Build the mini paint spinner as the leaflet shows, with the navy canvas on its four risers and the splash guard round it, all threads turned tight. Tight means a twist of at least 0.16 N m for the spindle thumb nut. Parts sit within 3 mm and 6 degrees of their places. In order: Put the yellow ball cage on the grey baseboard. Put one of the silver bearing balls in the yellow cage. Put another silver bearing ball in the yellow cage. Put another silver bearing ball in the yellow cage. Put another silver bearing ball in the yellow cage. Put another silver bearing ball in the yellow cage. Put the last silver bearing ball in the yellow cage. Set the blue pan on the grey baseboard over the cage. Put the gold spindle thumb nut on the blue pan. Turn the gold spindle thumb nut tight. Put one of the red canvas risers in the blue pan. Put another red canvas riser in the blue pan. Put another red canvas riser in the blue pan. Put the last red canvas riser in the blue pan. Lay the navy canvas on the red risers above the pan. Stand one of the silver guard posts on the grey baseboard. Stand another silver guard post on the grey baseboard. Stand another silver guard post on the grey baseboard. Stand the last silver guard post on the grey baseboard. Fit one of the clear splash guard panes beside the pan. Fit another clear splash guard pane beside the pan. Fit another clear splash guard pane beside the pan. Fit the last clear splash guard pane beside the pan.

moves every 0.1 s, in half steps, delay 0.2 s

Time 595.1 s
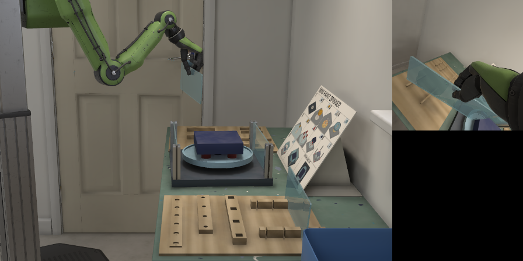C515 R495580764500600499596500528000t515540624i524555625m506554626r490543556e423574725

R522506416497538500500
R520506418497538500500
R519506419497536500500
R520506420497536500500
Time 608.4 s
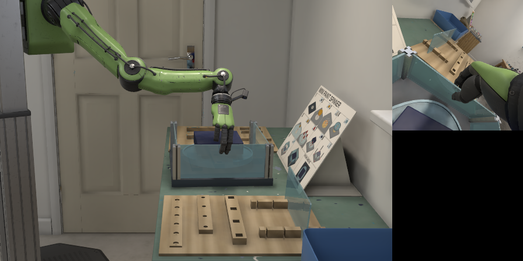C515 R522622656491600498508499400012t515534625i524561625m507560626r490543557e449569683

Rr500499505
hold
Rr500500502
hold
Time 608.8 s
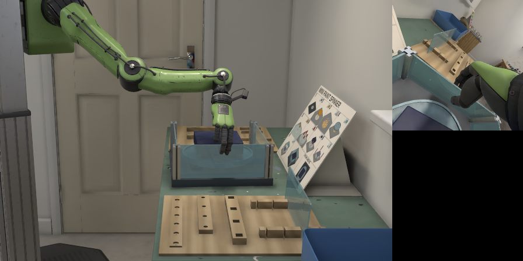C515 R522622656491600498508499400024t515527624i524566625m507566625r490540564e449569683

hold
R500482500500504500500
R500462500500510500500
R500442500500512500500
R500434500500512500500
R499444499500510500500
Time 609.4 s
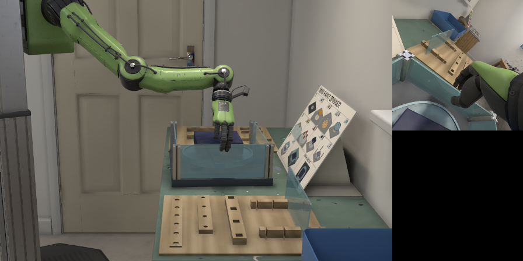C515 R522618656491600498505499400024t515527624i524566625m507566625r490540566e450567682

R499460501500506500500
R499480501500504500500
R499492499
hold
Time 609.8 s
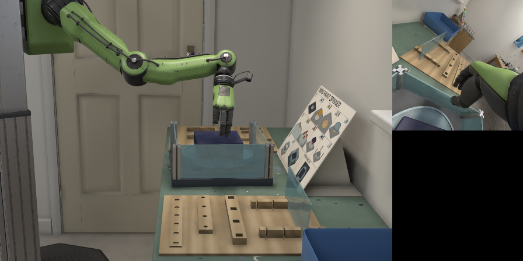C515 R522607656491600499498498400024t515527624i524566625m507566625r490540566e452564681

R500500500
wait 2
B500500501
B500500507
B500500517
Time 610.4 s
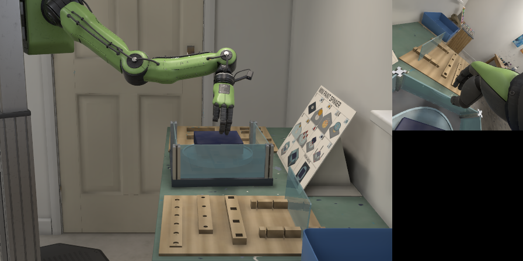C515 R522606656491600499497498400024t515527624i524566625m507566625r490540566e452563681

B500500526
B500500534
R500498503 B500500542
R500498503 B500500550
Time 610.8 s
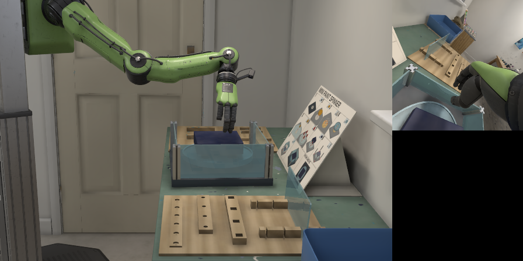C515 R526606663491600498501499400024t515527624i524566625m507566625r490540566e455563686

R500500503 B500500557
R500500503500498500500 B500500563
B500500568
B500500573
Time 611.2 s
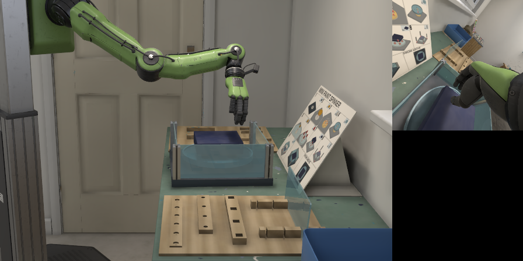C515 R536605689491600497516499401024t515527624i524566625m507566625r490540566e463563701

R499500501 B500500577
B500500580
B500500581
R499498501 B500500583
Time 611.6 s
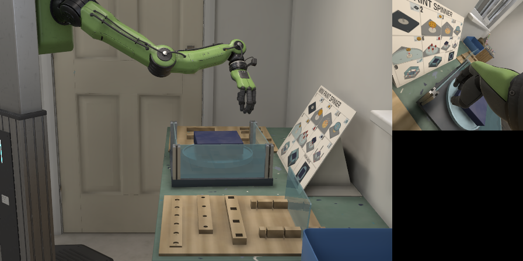C515 R544606725492600496535499406024t515527624i524566625m507566625r490540566e470563726

B500500583
B500500581
B500500580
B500500578
